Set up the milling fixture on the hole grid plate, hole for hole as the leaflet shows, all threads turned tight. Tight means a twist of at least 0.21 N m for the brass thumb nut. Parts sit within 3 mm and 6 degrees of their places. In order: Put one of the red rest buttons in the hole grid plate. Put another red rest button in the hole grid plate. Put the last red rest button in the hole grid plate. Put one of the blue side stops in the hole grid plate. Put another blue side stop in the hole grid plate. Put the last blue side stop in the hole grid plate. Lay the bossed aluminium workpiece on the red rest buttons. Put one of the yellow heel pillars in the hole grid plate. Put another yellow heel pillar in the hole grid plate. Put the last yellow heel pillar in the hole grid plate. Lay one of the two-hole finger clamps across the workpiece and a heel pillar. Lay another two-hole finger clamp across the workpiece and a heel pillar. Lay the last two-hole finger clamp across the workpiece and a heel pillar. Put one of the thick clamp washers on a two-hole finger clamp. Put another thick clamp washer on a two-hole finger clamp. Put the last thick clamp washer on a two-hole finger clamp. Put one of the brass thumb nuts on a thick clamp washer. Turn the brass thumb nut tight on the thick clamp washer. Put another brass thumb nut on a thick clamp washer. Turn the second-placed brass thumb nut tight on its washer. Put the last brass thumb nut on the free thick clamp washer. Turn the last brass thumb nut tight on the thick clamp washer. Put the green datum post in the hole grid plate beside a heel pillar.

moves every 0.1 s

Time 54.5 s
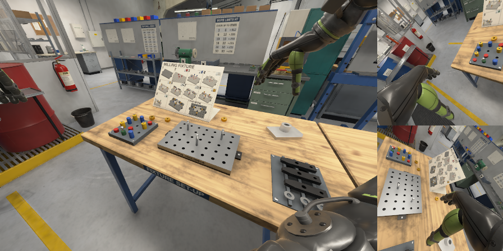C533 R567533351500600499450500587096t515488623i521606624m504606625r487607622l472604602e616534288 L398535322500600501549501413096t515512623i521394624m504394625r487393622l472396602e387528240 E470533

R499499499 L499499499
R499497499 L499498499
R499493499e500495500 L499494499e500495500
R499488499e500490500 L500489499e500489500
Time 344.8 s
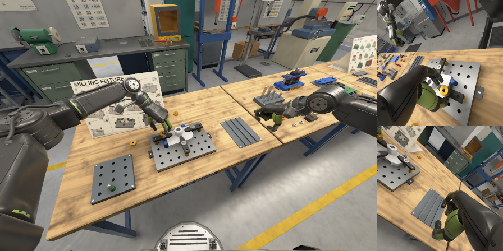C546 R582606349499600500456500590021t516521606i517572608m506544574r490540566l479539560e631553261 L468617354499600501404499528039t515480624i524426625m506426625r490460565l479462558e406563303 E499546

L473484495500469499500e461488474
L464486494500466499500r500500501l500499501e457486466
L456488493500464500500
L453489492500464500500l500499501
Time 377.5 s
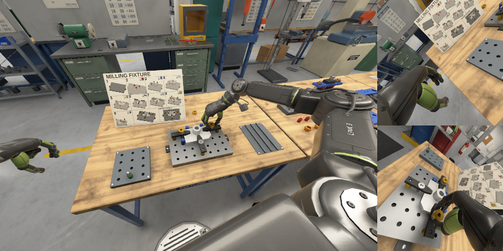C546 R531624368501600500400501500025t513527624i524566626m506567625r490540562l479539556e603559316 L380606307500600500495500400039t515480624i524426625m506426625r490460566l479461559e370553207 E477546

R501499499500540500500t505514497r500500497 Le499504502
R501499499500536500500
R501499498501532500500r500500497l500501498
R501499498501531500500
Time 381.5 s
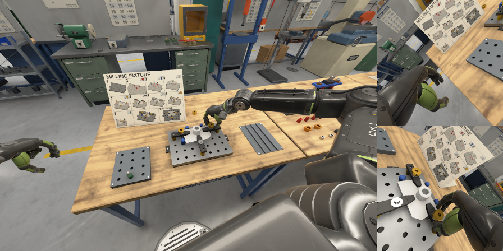C546 R531625368501600499423501564033t515522624i524571625m506571625r490540566l479540559e608552310 L380606307500600500495500400039t515480624i524426625m506426625r490460566l479461559e370555207 E477546

R501498500500470500500e497510504
R500499499500470500500e494516506 Le499500501
R500499498500465500500e490519510 Le499498501
R500498499500460500500
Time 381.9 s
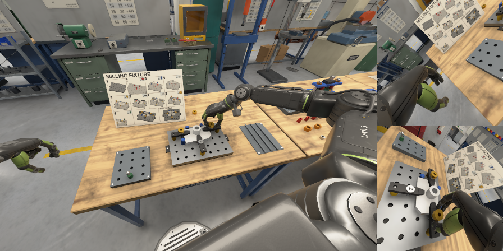C546 R531624368501600500402501521033t515522624i524571625m506571625r490540566l479540559e606558313 L380606307500600500495500400039t515480624i524426625m506426625r490460566l479461559e370555208 E477546

R500500499499455500500
R499499499500451500500
R499499499500448500500
R500499498500447500500
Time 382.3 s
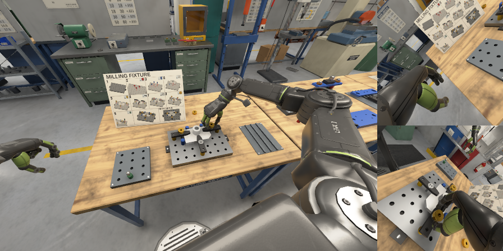C546 R531624368500600500413500450033t515522624i524571625m506571625r490540566l479540559e593562323 L380606307500600500495500400039t515480624i524426625m506426625r490460566l479461559e370555207 E477546

R500499498500450499500e455501523
R501499499500456499500e458494519
R501498500500469499500
R501498499501485499500
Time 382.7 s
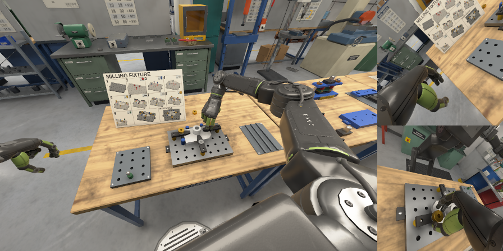C546 R531624367499600499460499409034t516522625i524571625m506571625r490540566l479540559e577561331 L380606307500600500495500400039t515480624i524426625m506426625r490460566l479461559e371555207 E477546

Rt499500500
hold
hold
R501499500500500499500
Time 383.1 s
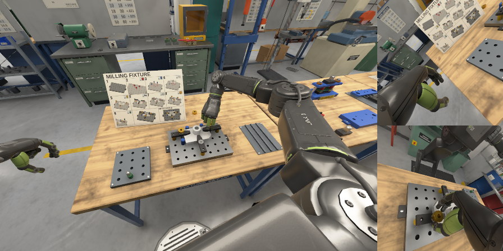C546 R531624367499600500463500407034t515522625i524571625m506571625r490540566l479540559e576561331 L380606307500600500495500400039t515480624i524426625m506426625r490460566l479461559e370555207 E477546

Rt500506500i500495500m500496500
R500499499500503500500
R500499499500507500500t500506500i500495500m500496500
R501499499500516500500t500500499i500496500m500496500
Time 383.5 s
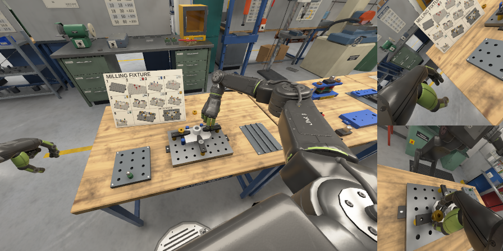C546 R531624368500600500458500409028t515524625i524567626m506567625r490540566l479540559e577561331 L380606307500600500495500400039t515480624i524426625m506426625r490460566l479461559e370555207 E477546

R501499498500527500500t501505499i499498500m501500500
R501499498501539500500t502511498i499496499m500497499r500500498l500500499
R501499500501548500500t502517496i499495498m500495498r500500497l500500497e540496480
R501499499501552501500i499494498
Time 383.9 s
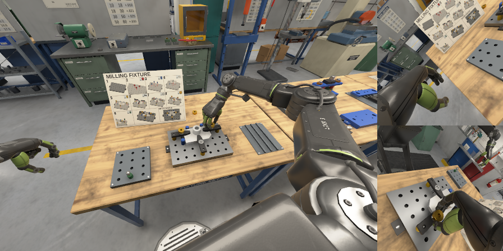C546 R531624368502600500417501445025t514526624i524566626m506567625r490540564l479540558e591560325 L380606307500600500495500400039t515480624i524426625m506426625r490460566l479461559e370555207 E477546

R501499499501552501500t503516496i499492498m500493498r500500497
R501499499501548501500t503515496r500500497l501501498
R501499499501544501500l501501498e525490480
R501499499501540501500r500500497l500501498
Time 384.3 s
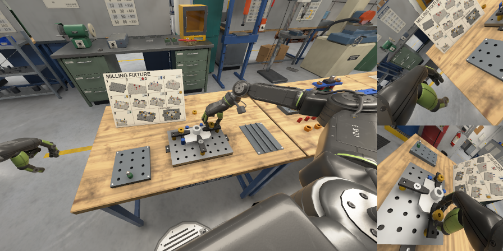C546 R531624368501600500401501515024t514527624i524566626m506567625r490540561l479540555e605558314 L380606307500600500495500400039t515480624i524426625m506426625r490460566l479461559e370555207 E477546

R501499499500536501500
R501499499500533500500m499492497r500501497l500500498
R501499499501532500500
R501499499501532500500t503514497l500501498e501495498
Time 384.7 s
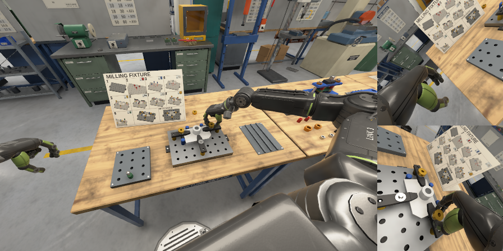C546 R531624368501600500422501562024t514528624i524566626m506567625r490541558l479541553e610556309 L380606307500600500495500400039t515480624i524426625m506426625r490460566l479461559e370555207 E477546

R501499499500532500500r499501499
R501499500500533500500
R502499500501537500500
R502499500501542500500i498491497r500501499l500500499e482499517
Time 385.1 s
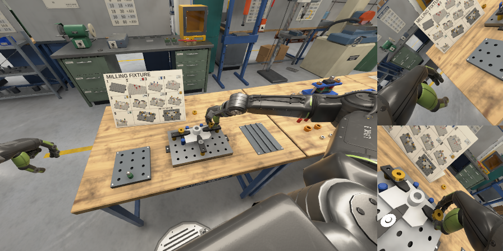C546 R531624368500600500462500593024t515528624i524566626m506566625r490541557l478542552e608556312 L380606307500600500495500400039t515480624i524426625m506426625r490460566l479461559e370555207 E477546

R501499500500546500500
R501499500500550501500
R502499500501553500500e461501529
R502499499501553500500
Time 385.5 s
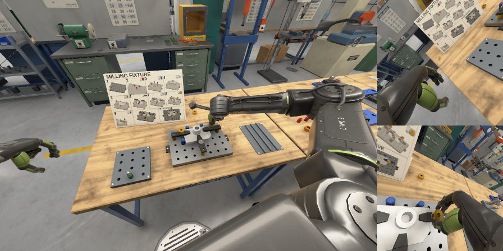C546 R531625368500600500535500594024t516527625i524566625m505565625r490542556l478542551e595556323 L380606307500600500495500400039t515480624i524426625m506426625r490460566l479461559e370555207 E477546

R502499499500553500500e458502524
R502499499500553500500
R502499499500550499500e463505516
R502499498500543499500t500515496m501495498r500501499e469499512 Le500501501
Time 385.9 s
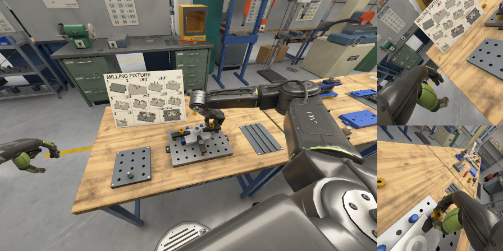C546 R532625368500600500591500541024t516527625i524566625m505565625r490542556l478542551e578557331 L380606307500600500495500400039t515480624i524426625m506426625r490460566l479461559e371555207 E477546

R502498498500531500500e477493507 Le500498500
R502499499500515500500
hold
hold
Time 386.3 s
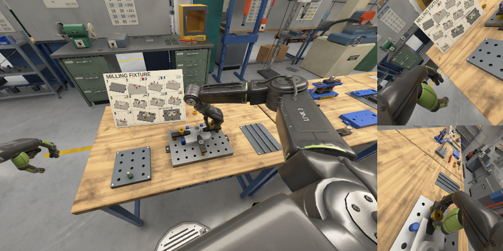C546 R532625367500600500599500513024t515527625i524566625m506566625r490543555l478542551e572556332 L380606307500600500495500400039t515480624i524426625m506426625r490460566l479461559e371554207 E477546

hold
R501499499500500500500
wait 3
R501499499500500500500
hold
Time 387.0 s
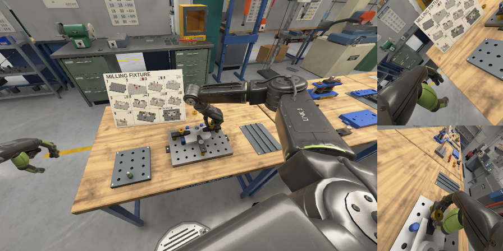C546 R531625368500600500599500512024t515527625i524566625m506566625r490543555l478542551e572556333 L380606307500600500495500400039t515480624i524426625m506426625r490460566l479461559e371554207 E477546

hold
hold
R502499499500496500500t501511497i499494498m500495498
R502499498500491500500t500504499i500498499m500498499
R502499499500482500500t500499500i500501500m500501500
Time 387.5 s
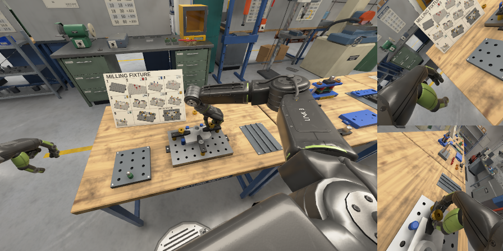C546 R532625367500600500597500523025t516526625i524567625m506566625r490543555l478542551e573556332 L380606307500600500495500400039t515480624i524426625m506426625r490460566l479461559e371554207 E477546

R502499499500472500500t499497500i500503500m500504500
R502499499500460500500t499496500i500505500m500505500
R502499500500451500500e533491486
R502499500500448500500t500497500i500502500m500501500r500499501l500500501
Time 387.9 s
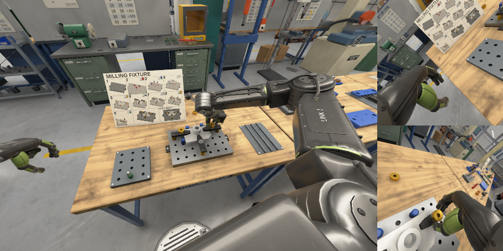C546 R532624368500600500564500577034t515522625i524571625m506571625r490543555l478542551e584552328 L380605307500600500495500400039t515480624i524426625m506426625r490460566l479461559e370554207 E477546

R501498500500448500500t500499499m500500501r500498504l500499504
R500498500500448500500r500497505l500499503e539499475
R500499499500448500500t500501500m500501500r500499506l501498505
R500499499500452500500l501499502
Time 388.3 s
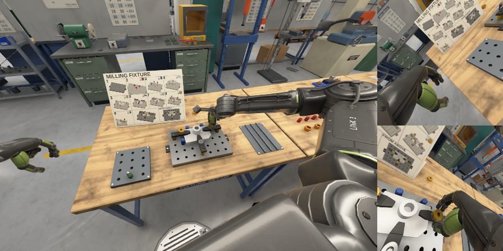C546 R532624368501600499491501600034t515522624i524571625m506571625r490540561l478540555e601552318 L380606307500600500495500400039t515480624i524426625m506426625r490460566l479461559e370554207 E477546

R501499500500456501500r500500502e524498478
R501499500500461501500r500500502l500500502
R500499500500466501500r500500502
R500499500499469500500r500500502
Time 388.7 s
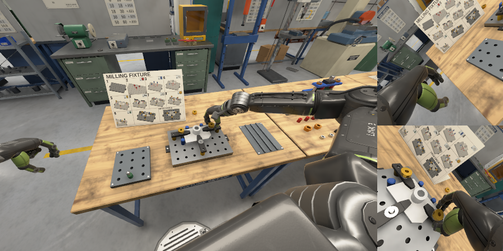C546 R531625368501600500438501579034t515522625i524571625m506572625r490540564l478540558e608552311 L380606307500600500495500400039t515480624i524426625m506426625r490460566l479461559e370554208 E477546

R501498500500470500500r500500502l500500502
R501498500500470501500
R501499500500471500500l501500501
R500499500500471500500e495511507
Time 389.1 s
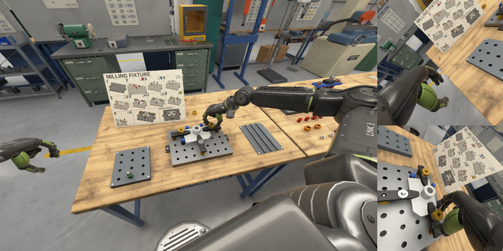C546 R531624368501600500411501545034t515522625i524571625m506572625r490540566l478540559e608552311 L380606307500600500495500400039t515480624i524426625m506426625r490460566l479461559e370554207 E477546

R500499499500467500500l501499501e493517509
R500499498500461500500e487520513 Le499502501
R500498498500457500500
R500499499499452500500
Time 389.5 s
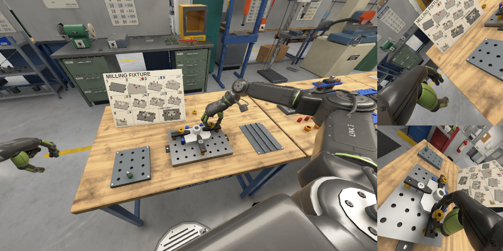C546 R531624368501600500401501486034t515522625i524571625m506572625r490540566l479539560e602560316 L380605307500600500495500400039t515480624i524426625m506426625r490460566l479461559e370555207 E477546

R499499499500449500500
R499499499500447500500
R500499499500448499500
R500499499500454499500e456496521
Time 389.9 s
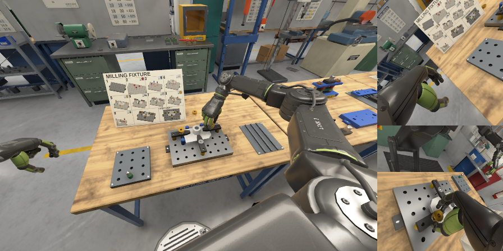C546 R531624368499600500439499420034t515522625i524571625m506572625r490540566l479539560e585563327 L380606307500600500495500400039t515480624i524426625m506426625r490460566l479461559e370555207 E477546

R501499499500463499500
R501498499500478499500
hold
hold
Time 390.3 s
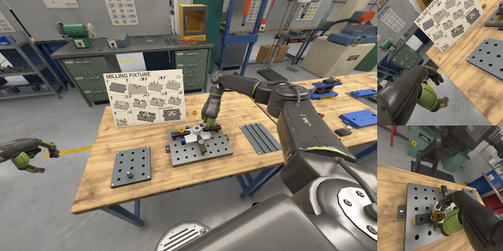C546 R531624367500600499463499407034t515522625i524571625m506572625r490540566l479539560e576562331 L380606307500600500495500400039t515480624i524426625m506426625r490460566l479461559e371555207 E477546

hold
hold
hold
R501499499501503500500t500506500i499496500m500496500
R501499499501507500500
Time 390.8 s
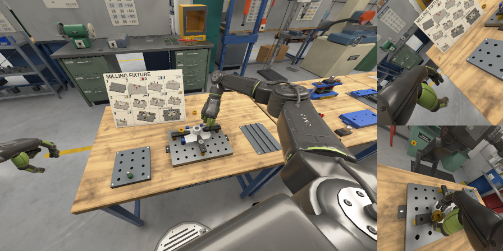C546 R531624368500600500461500408033t515523625i524570625m506571625r490540566l479539560e577562331 L380606307500600500495500400039t515480624i524426625m506426625r490460566l479461559e370555207 E477546

R501499499500517500500t500502500i500496500m500496500
R501499499500528500500t500500499i500496500m500496500e521498492
R502500499501540500500i500496500m500496500
R502499499501549501500t501508499i500499500m500499500l500500499
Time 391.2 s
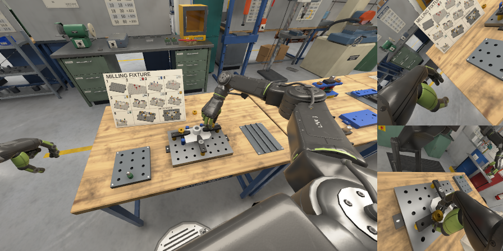C546 R531624368501600500428501431027t514524624i524566625m506566625r490540566l479539560e587561327 L380606307500600500495500400039t515480624i524426625m506426625r490460566l479461559e371555207 E477546

R502499499501553501500t501513498i499497499m500497499r500500497l500500498e544496473
R502499500500553501500t502517496i499495498m499494497l501500497
R501499500500548501500t502514497i499494498r500500497
R500499500501543501500t502514497i499492498m500491497r500500497l501501497
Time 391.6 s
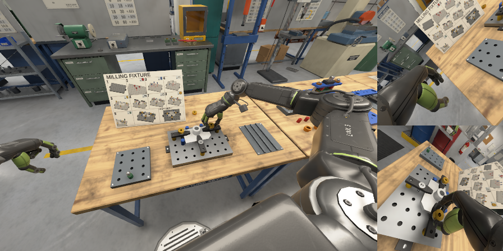C546 R531625368501600499400501500024t514528624i524567625m506568625r490540563l479539557e603560316 L380606307500600500495500400039t515480624i524426625m506426625r490460566l479461559e370555207 E477546

R501499499501540501500m500491497r500500497
R501499499501536501500r500500497l500500498
R501499500501533501500r500500497l500500498e508493493
R501499500500532500500
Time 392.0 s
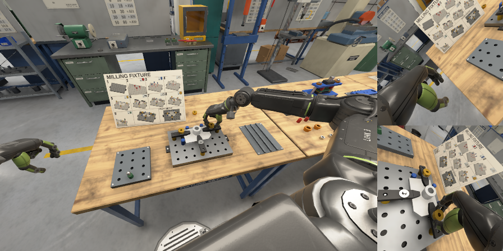C546 R531625368501600500415501553024t515528624i524567625m506567625r490540560l479539554e609558310 L380607307500600500495500400039t515480624i524426625m506426625r490460566l479461559e370555208 E477546

R501499500500533500500r500501497l500501498
R502500500501534501500
R502499500501534501500
R502499500501538500500m500492497r499501499l500501499
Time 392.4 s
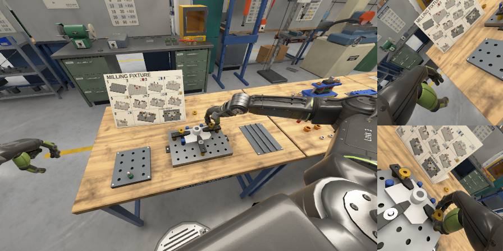C546 R531625368500600500451500587024t515528624i524567625m506567625r490541557l479540552e609558310 L380607307500600500495500400039t515480624i524426625m506426625r490460566l479461559e370555208 E477546

R502499500501543500500
R502499500501548501500
R502499500500551501500t500514496r500502499l500501499e466504528
R502499500500552500500
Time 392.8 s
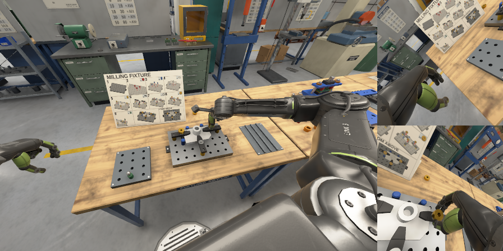C546 R531625368499600500519500598024t516527625i524567625m506567625r490542556l478541552e599560319 L380606307500600500495500400039t515480624i524426625m506426625r490460566l479461559e370555207 E477546

R503499500500553500500e458504527
R503499499500553500500
R503499499500553499500e458504520
R502500498500549499500e462497516
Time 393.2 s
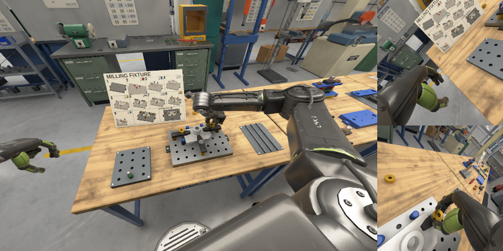C546 R532625368500600500584500554024t515526625i524566625m506566625r490543556l478542551e582561329 L380606307500600500495500400039t515480624i524426625m506426625r490460566l479461559e371555207 E477546

R502499498500542500500e469489512
R502499498500528500500e480488507
R503499498500512500500
Rt499515496m500494498
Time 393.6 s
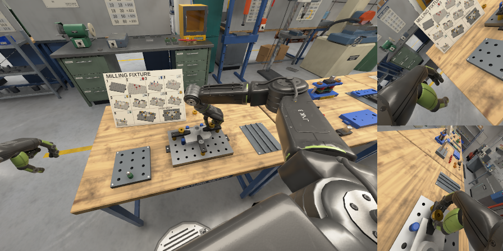C546 R532624367500600501599500514024t515527625i524566625m506566625r490543556l478542551e573557332 L380606307500600500495500400039t515480624i524426625m506426625r490460566l479461559e371554207 E477546

hold
R502499499500500500500
hold
hold
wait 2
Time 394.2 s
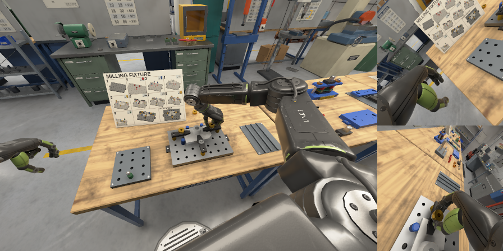C546 R532624368500600501599500513024t515527624i524566625m507566625r490543556l478542551e573557332 L380606307500600500495500400039t515480624i524426625m506426625r490460566l479461559e371554207 E477546

R502499498500496500500t500509498i499496499m500497499
R502499498499491500500t500501500i500499500m500499500e502492500 Le500501502
R502499498499482500500t500498500i500502500m500502500e506488498
R502499499500471500500t499496500i500504500m500504500
